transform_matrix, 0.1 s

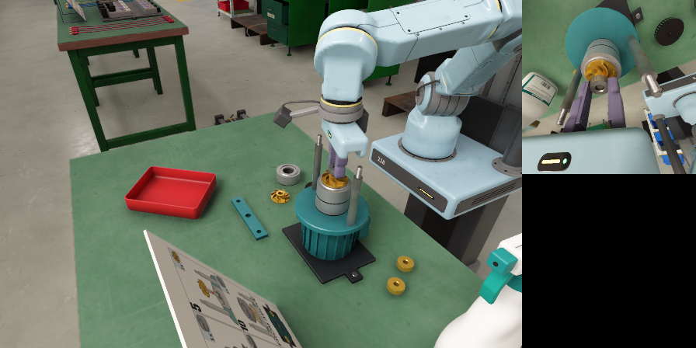R 573 214 1021, -1 1 -100, -30 -95 0, 23. Camera 901 626 1364, -33 -74 -58, -90 43 -2
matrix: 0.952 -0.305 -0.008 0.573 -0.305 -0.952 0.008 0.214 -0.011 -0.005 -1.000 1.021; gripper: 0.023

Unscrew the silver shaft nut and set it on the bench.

matrix: 0.999 -0.030 -0.010 0.577 -0.030 -1.000 0.005 0.214 -0.011 -0.005 -1.000 1.021; gripper: 0.000
